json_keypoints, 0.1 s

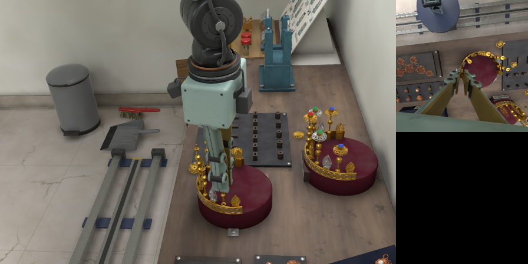R 584 209 136, 0 0 -100, 25 97 0, 10. Camera 657 -476 730, -13 81 -57, 99 11 -8
{"arm": {"points": [584.2, 208.7, 255.7, 580.7, 194.4, 135.7, 588.1, 223.4, 135.8]}}

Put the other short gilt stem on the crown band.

{"arm": {"points": [584.2, 208.6, 250.7, 582.0, 199.1, 130.7, 587.0, 218.7, 130.8]}}
